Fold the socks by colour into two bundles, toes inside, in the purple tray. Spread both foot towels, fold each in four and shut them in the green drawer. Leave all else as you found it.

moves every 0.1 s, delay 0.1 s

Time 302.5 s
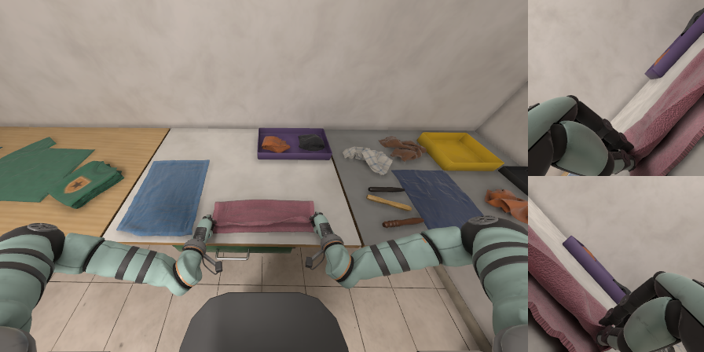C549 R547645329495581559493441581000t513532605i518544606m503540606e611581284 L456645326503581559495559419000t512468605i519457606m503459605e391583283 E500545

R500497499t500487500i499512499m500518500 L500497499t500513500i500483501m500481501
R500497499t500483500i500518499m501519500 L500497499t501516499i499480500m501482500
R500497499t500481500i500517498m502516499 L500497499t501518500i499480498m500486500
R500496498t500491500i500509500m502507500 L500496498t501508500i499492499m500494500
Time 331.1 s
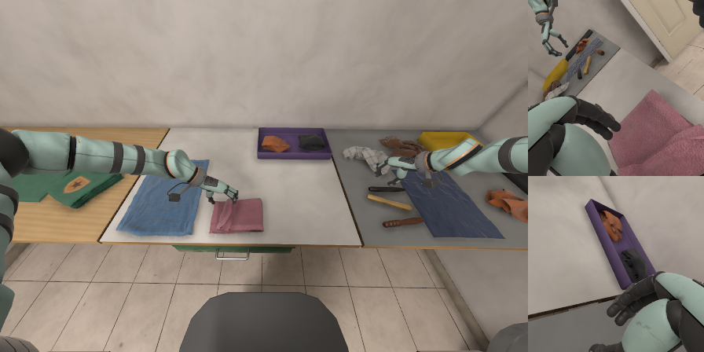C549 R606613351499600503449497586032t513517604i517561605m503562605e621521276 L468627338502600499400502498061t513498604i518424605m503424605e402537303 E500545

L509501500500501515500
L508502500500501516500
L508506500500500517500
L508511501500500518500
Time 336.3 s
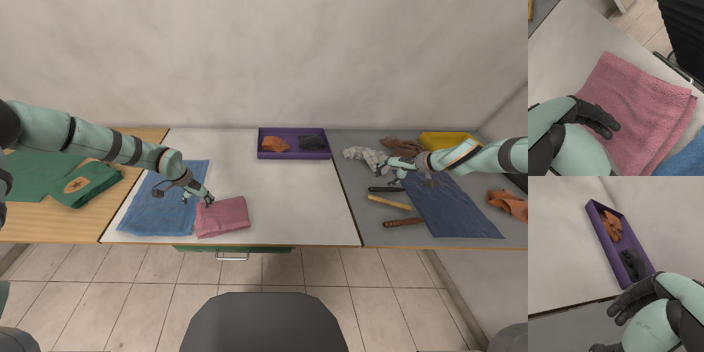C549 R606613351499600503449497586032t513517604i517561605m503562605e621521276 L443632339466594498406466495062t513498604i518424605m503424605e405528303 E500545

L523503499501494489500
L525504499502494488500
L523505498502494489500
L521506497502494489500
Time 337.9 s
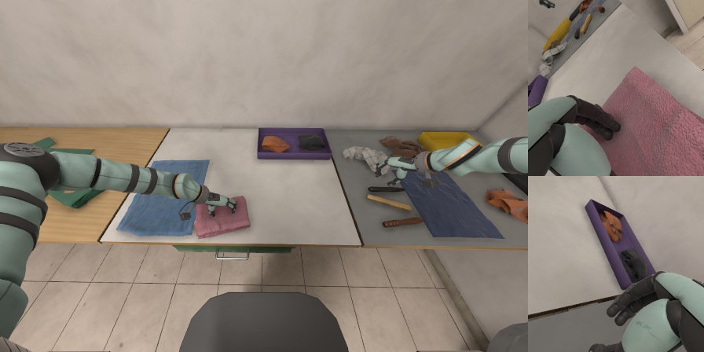C549 R606613351499600503449497586032t513517604i517561605m503562605e621521277 L463646339500600500403500476062t513498604i518424605m503424605e401550303 E500545

L509502499500503500500t500499501m500499501
L512501499500504500500m500498501
L514501500500504500500
L516502500500505501500t500497500i501497499m500497500
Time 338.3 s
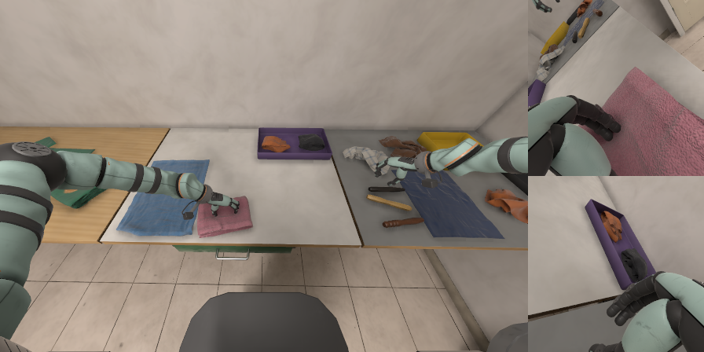C549 R606613351499600503449497586032t513517604i517561605m503562605e621521277 L467646339501600500402501480062t512500605i517425606m503425605e404551305 E500545

L517501500500505501500t500499500i500499500m500499500
L518501500499505500500t501492500i500504500m500503500
L518502500499505500500t501486500i500510500m500506499
L517501500500505500500t501489500i500507500m500504500
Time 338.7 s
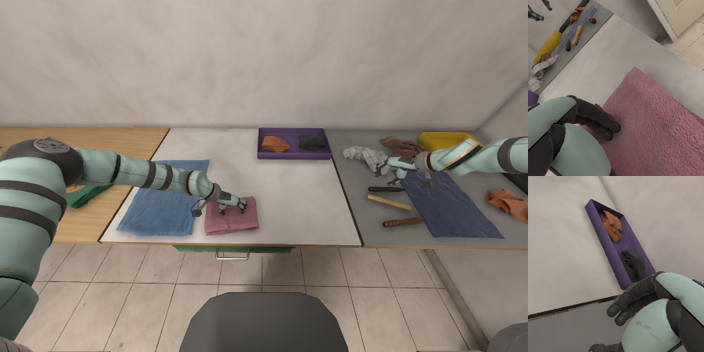C549 R606613351499600503449497586032t513517604i517561605m503562605e621521277 L475647339500600499401500487058t512498605i517428605m503428605e410552308 E500545

L516501500500505500500i500504500m500503500
L516501500500505500500t500495500i500502500m500503501
L515501500500505500500
L514501499500504500500t500497500m500502501
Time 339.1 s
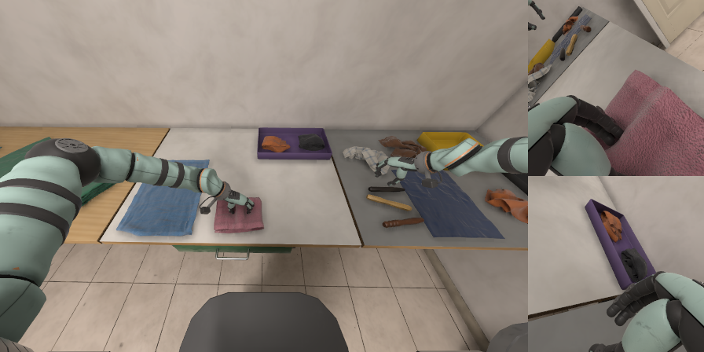C549 R606613351499600503449497586032t513517604i517561605m503562605e621521277 L482646340500600499400500495044t513491605i517435605m503435604e415554310 E500545

L511501499500503500500
L506501499
hold
L500501499500501500500t500498500
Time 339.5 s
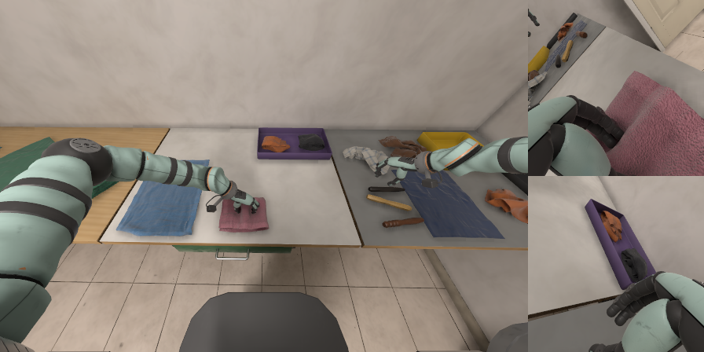C549 R606613351499600503449497586032t513517604i517561605m503562605e621521277 L485646340500600499400500498042t513491605i517436605m503437605e418554311 E500545

hold
hold
L500497498t500494499i500501500m500501500
L500493498t501481497i500509498m500505499
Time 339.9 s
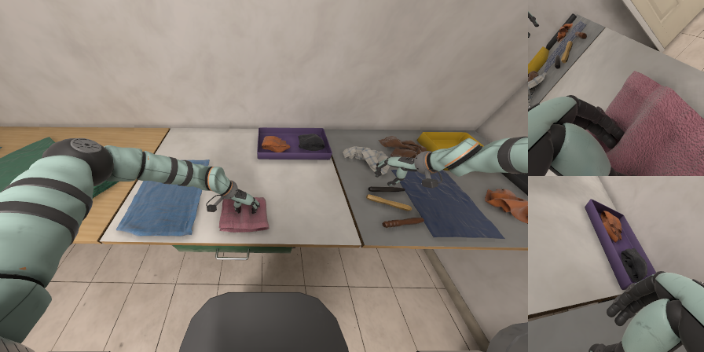C549 R606613351499600503449497586032t513517604i517561605m503562605e621521277 L486646340500600499400500499042t513492605i517436605m503437605e418554311 E500545

L500489499t502466491i500519495m500510497
L499486499t504459484i500526491m500515496
L499485499t503471488i500520493m500513496
L498485499t501483494i499514496m500509499
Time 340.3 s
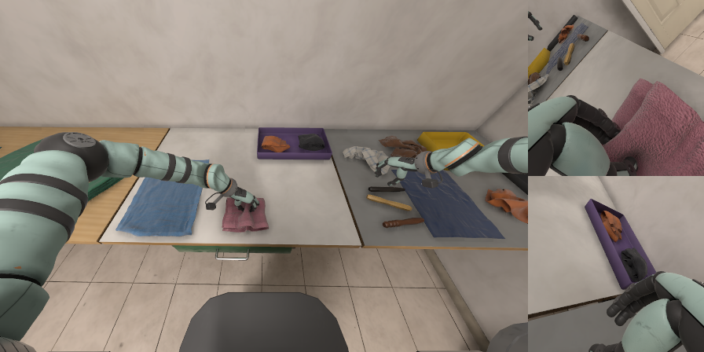C549 R606613351498600503449497586032t513517604i517561605m503562605e620521276 L486642339500600499400500499013t515471601i518447603m503444603e417549311 E500545

L496486500500498500500t499490497i498510498m501507499
L493486502500495500500t498495499i499507499m501505500
L488485505500492500500t498497500i500505500
L483485506500489500500t498498500i500504500m500504500
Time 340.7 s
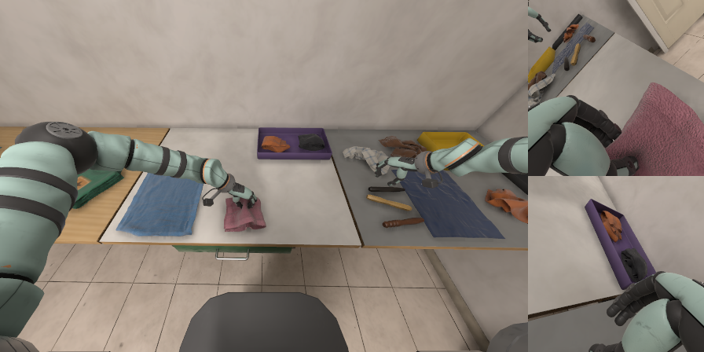C549 R606613351498600503449497586032t513517604i517561605m503562605e620521276 L484636341500600499400500493015t515474603i518447604m504446605e414543310 E500545

L478485508500486500500t498498500
L476485510500485500500t498498500i500503500
L475485511500483500500i500502500
L475486511500483500500t499497499
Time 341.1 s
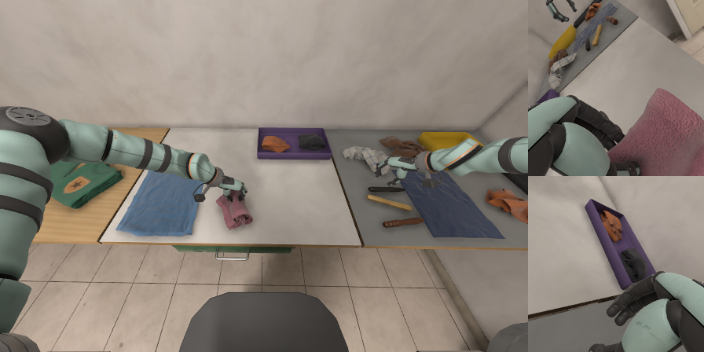C549 R606613351498600503449497586032t513517604i517561605m503562605e621521276 L474630345500600499404500472018t514478605i518448605m504447605e409535307 E500545

L475487510500483500500t499497499
L476487510500484500500
L479488509500486500500
L483490507501489501500t500497500m500502500
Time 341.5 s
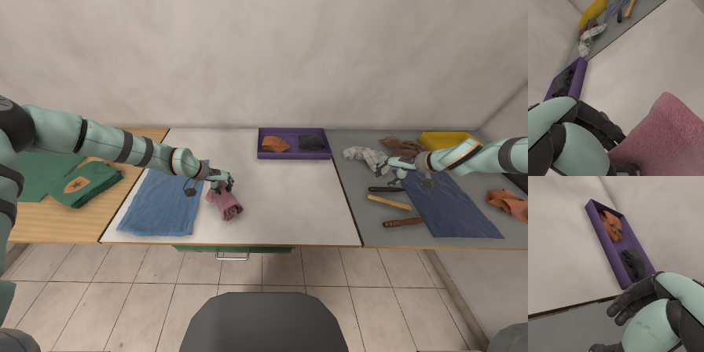C549 R606613351499600503449497586032t513517604i517561605m503562605e621521276 L464625350501600499414500449018t513479604i518448606m504448605e407528304 E500545

L491494503501494501500i500501500
L497497500500498500500
hold
Li500502499m500503499
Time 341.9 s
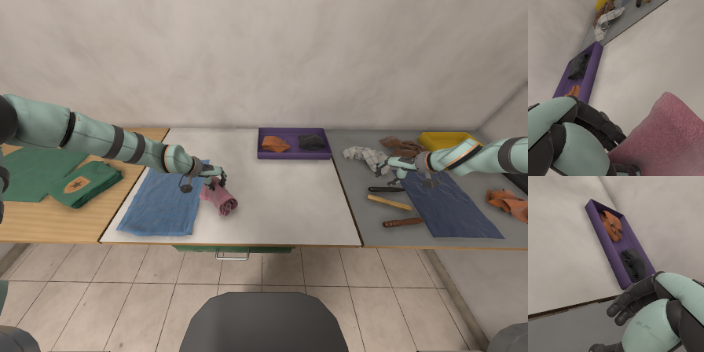C549 R606613351499600503449497586032t513517604i517561605m503562605e621521276 L460623352500600500419500442019t512479605i518447606m504448606e407525303 E500545

hold
hold
hold
hold
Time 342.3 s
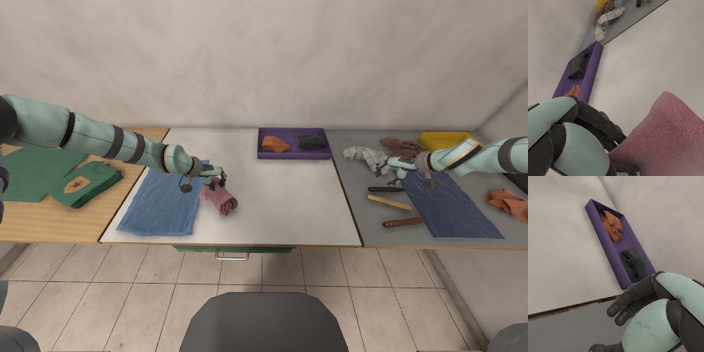C549 R606613351499600503449497586032t513517604i517561605m503562605e621521276 L460623352500600500419500442019t512479605i518448605m504448606e407525303 E500545

hold
L500499499
L501499497501502499500
L503498495503505496500
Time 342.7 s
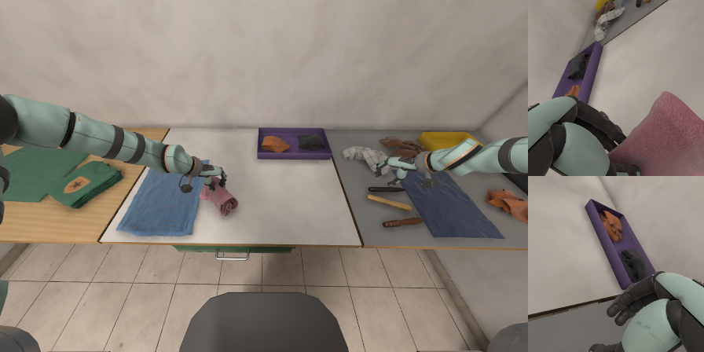C549 R606613351499600503449497586032t513517604i517561605m503562605e621521276 L461623351500600500418500443019t513479605i518448605m503448606e406526303 E500545

L503498494504508494500
L503499494504510492500
L503499493504512491500
L503499493505513491500
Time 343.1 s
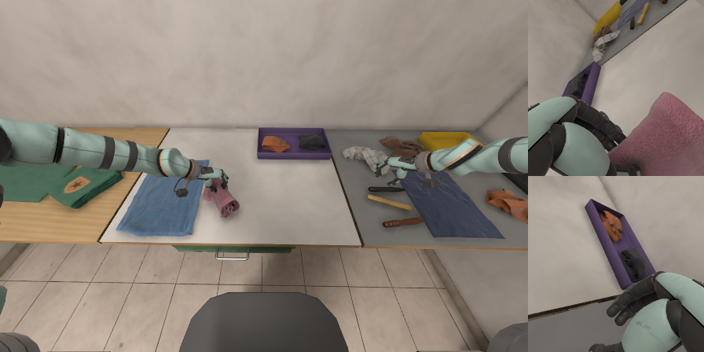C549 R606613351499600503449497586032t513517604i517561605m503562605e621521276 L463623349512599505411513456018t513479605i518448605m503448606e396537298 E500545

L504499492505513490500e479541484
L505499492504513489500e484542485
L504499493503513489500
L505499493503513489500
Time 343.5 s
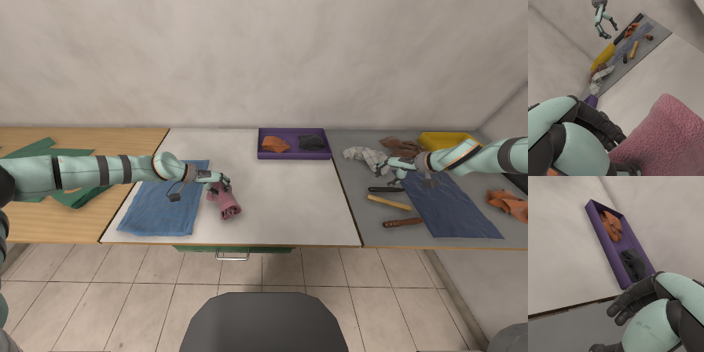C549 R606613351499600503449497586032t513517604i517561605m503562605e621521276 L465623347528596506407528476018t513479605i518448605m503448606e389554292 E500545

L506498493503512488500
L507498494502510488500
L507499494502509489500
L507499495501507491500
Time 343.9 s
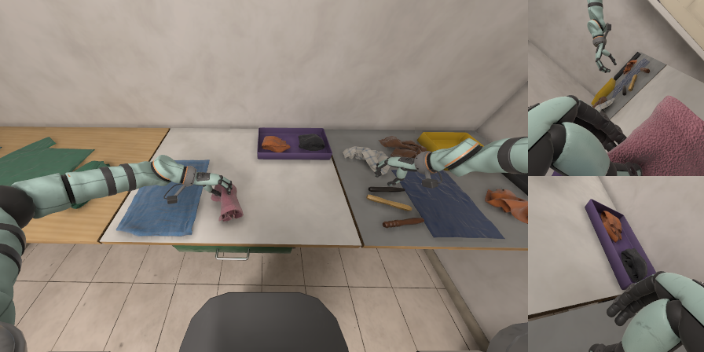C549 R606613351499600503449497586032t513517604i517561605m503562605e621521276 L469623344545589504411545492018t513479605i518448605m503449606e389564290 E500545

L508502495501505492500
L509505496501504492500
L509509496500503492500
L509511496500502493500
